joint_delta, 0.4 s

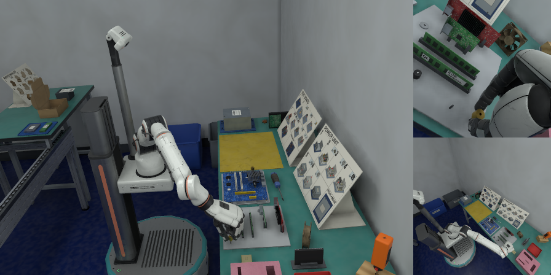R joints 65 49 56 17 74 -102, 486 -619 37, 1 -2 -100, 100 1 1, 3, tips 21 48 177, 23 82 178, 9 63 92, -14 58 81, -31 58 73. Torso joints 429. Base. Camera 514 -1717 1048, -7 89 -46, 100 3 -9

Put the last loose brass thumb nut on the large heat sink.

R471341717613307427497t501514496i501490497m500501497r500503498l500501499 B500500500
